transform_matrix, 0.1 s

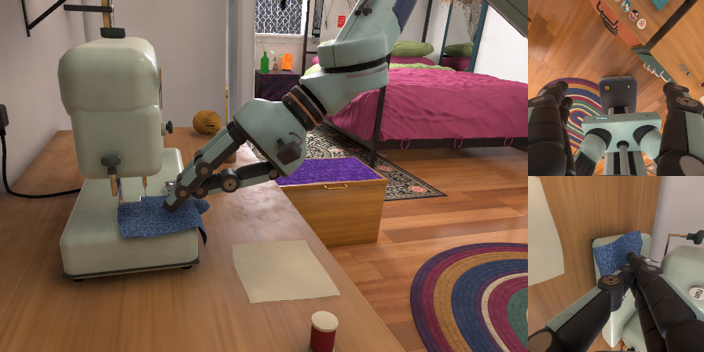R 303 -737 87, 48 -56 -68, 44 -52 73, 0, tips 0 26 174, 15 27 191, -15 23 190. L 528 -5 372, 0 0 -100, 0 -100 0, 152, tips 0 92 177, 15 -91 178, -15 -91 178. Camera 689 -418 320, -81 -46 -36, -50 86 4
right matrix: 0.760 0.440 0.479 0.303 0.650 -0.518 -0.556 -0.737 0.004 0.733 -0.680 0.087; gripper: 0.000; thumb: 0.000 0.026 0.174; index: 0.015 0.027 0.191; middle: -0.015 0.023 0.190
left matrix: 1.000 0.003 0.002 0.528 0.003 -1.000 0.001 -0.005 0.002 -0.001 -1.000 0.372; gripper: 0.152; thumb: 0.000 0.092 0.177; index: 0.015 -0.091 0.178; middle: -0.015 -0.091 0.178

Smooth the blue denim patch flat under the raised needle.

right matrix: 0.742 0.466 0.482 0.297 0.670 -0.498 -0.550 -0.723 -0.016 0.732 -0.681 0.087; thumb: 0.000 0.044 0.162; index: 0.015 0.014 0.190; middle: -0.015 0.015 0.190
left matrix: 1.000 0.002 0.002 0.528 0.002 -1.000 0.002 -0.006 0.002 -0.002 -1.000 0.372
